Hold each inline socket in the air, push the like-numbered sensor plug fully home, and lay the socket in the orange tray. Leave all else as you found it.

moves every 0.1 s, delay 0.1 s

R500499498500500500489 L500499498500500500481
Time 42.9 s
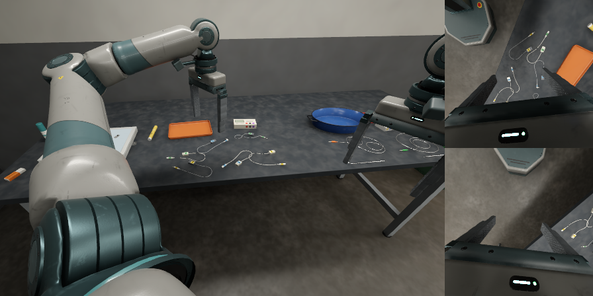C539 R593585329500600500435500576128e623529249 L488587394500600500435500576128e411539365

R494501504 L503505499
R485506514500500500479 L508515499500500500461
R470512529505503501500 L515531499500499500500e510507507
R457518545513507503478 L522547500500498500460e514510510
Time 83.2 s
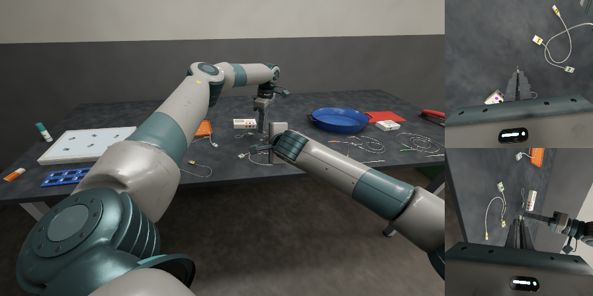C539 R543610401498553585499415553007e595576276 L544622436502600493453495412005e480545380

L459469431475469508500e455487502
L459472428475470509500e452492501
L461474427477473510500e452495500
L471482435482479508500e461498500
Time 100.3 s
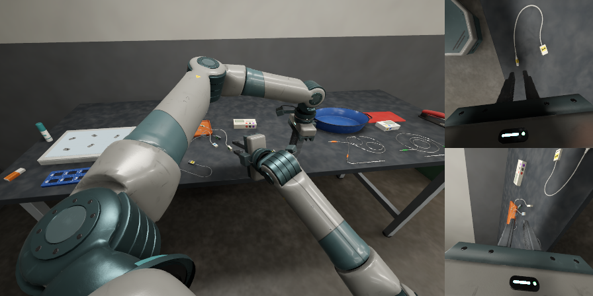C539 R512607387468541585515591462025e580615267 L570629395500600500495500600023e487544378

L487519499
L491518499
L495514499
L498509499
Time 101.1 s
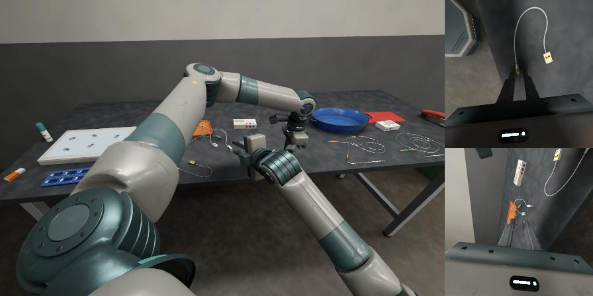C539 R512607387468541585515591462025e580615267 L566637395500600499494501600023e485548379

L500500499501500500477
hold
hold
hold
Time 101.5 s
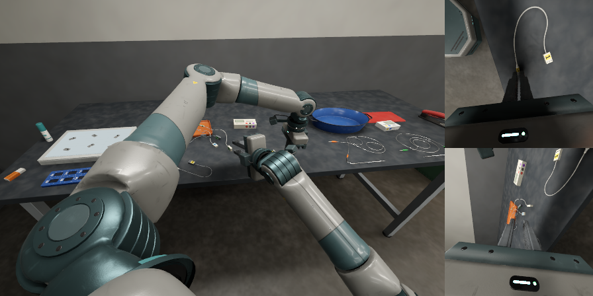C539 R513607387468541585515591462025e580615267 L566637395500600500494500600007e485548379

L500497498
L499487498
L495474499499500500500e495486499
L480459501497497499500
L462452503493494498500
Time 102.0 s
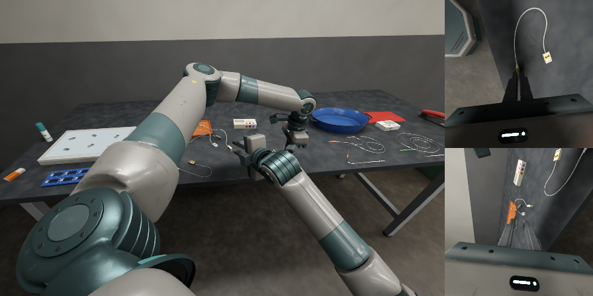C539 R512607387468541585515591462025e580615267 L566633395500600500494500600007e483545379

L443454506490490497500
L431461507487487497500
L424470507485485497500
L422474506483485497500e427505497
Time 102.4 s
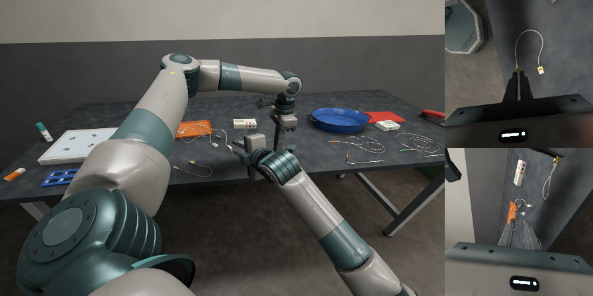C539 R512607387468541585515591462025e580615267 L549620397504599490484510598007e462542381

L420476504484485498500
L422478501485487499500
L436482492489490500500
L455487484492494500500
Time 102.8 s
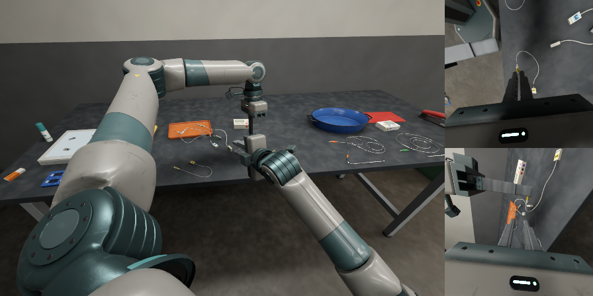C539 R513608387468541585515591462025e580615267 L526613399510596475470527592007e440545378

L476491484
L489495488
hold
hold
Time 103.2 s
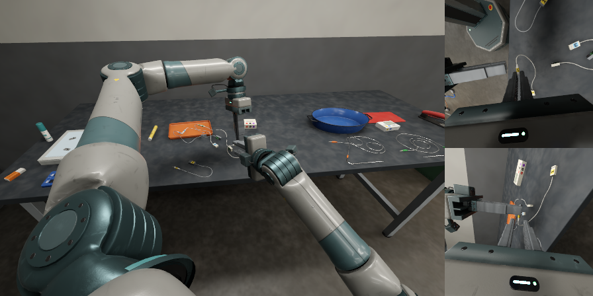C539 R513608387468541585515591462025e581615267 L517611395511595471466531589007e434546376

L499499498
hold
hold
hold
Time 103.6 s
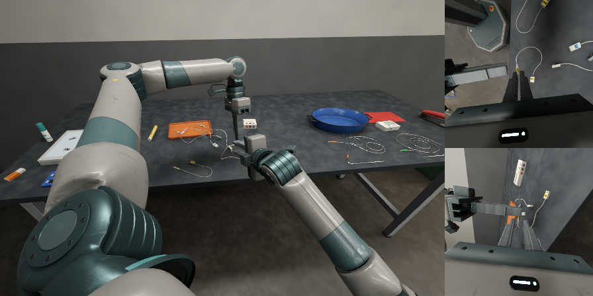C539 R513608387468541585515591462025e580615267 L517611395511595471466531589007e434546376

hold
hold
L501499498
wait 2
R498501503500500501500
R497502508e499491507
R495505513499501502500e500486510
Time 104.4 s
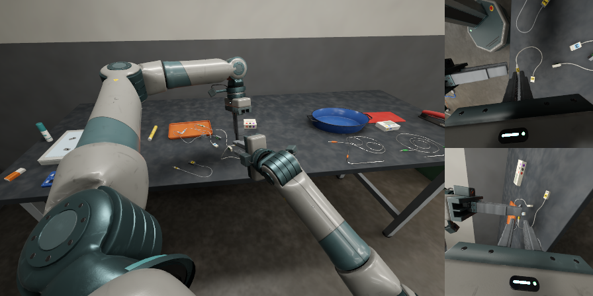C539 R513608388468541585514591462025e580615267 L517611395511595471466531589007e434546376

R494505516e498485511
R494506514e494489510
R495504511500500501500
R496502506
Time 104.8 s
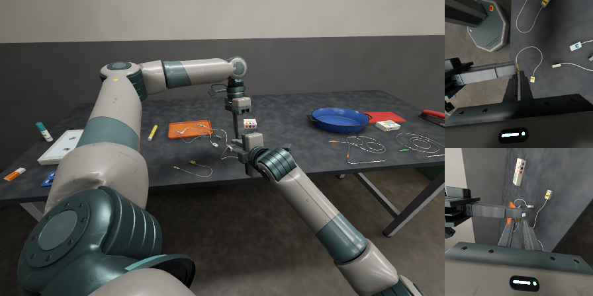C539 R511609393468541585513591461025e579611270 L517611395511595471466531589007e434546376

hold
hold
R500499499500500500475
hold
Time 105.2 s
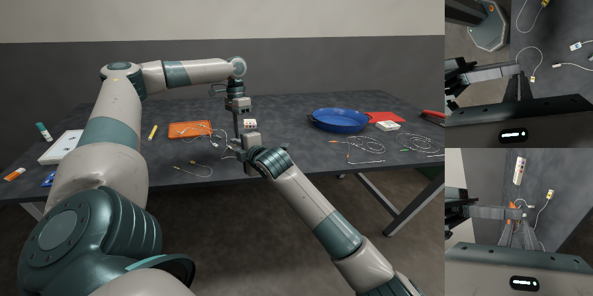C539 R510610394467541585512591461025e579611271 L517611395511595471466531589007e434546376

hold
hold
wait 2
L500499498500500500517
hold
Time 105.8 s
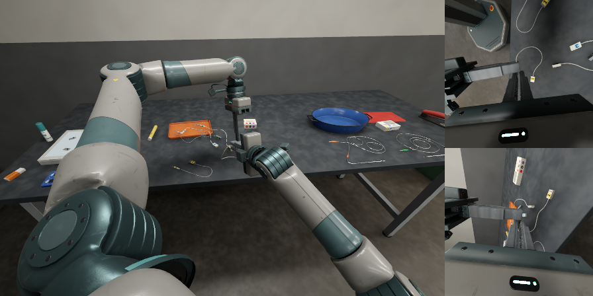C539 R510610394467541585512591461007e579611271 L517611395511595471466531589007e434546376

hold
hold
L500495500
L501488503
L499483510e507492501
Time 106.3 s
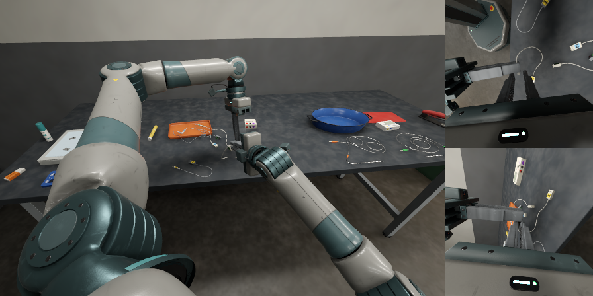C539 R510610394467541585512591461007e579611271 L517610395511595470466532589024e434546376

L494482519
L478487523502502500500
L457495520504507499500
L439503510508514498500
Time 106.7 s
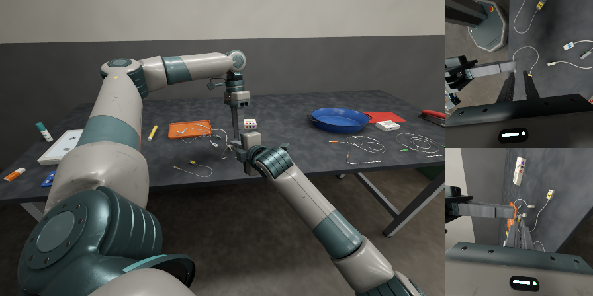C539 R510610394467541585512591461007e578611271 L514606401511595471467531589024e432545376

L428511497511521498500
L426517485514527498500
L427521477515531499500
L429523473515533500500
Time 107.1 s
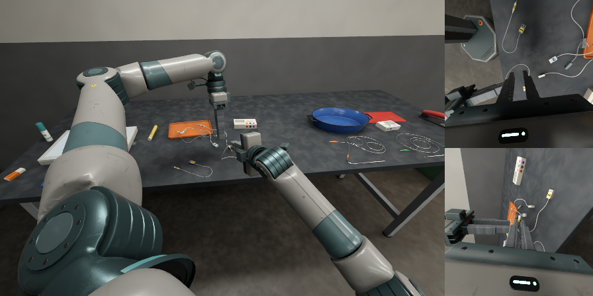C539 R510610394467541585512591461007e579611271 L494610400508598480488521597024e413552368

L430525471515533501500
L431528470514532502500
L432531470512529503500e442536449
L442533473509523503500
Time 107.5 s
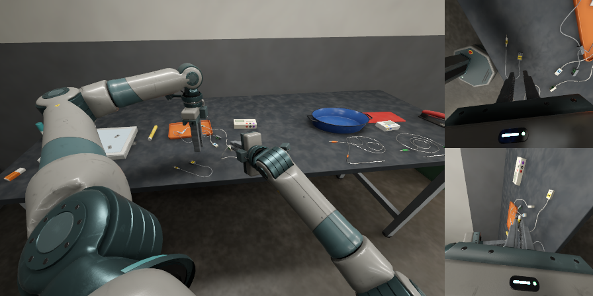C539 R511610394467541585512591461007e579611271 L472618392503600494522505597024e393561354

L461531480505515502500
L479525488
L491515494
hold
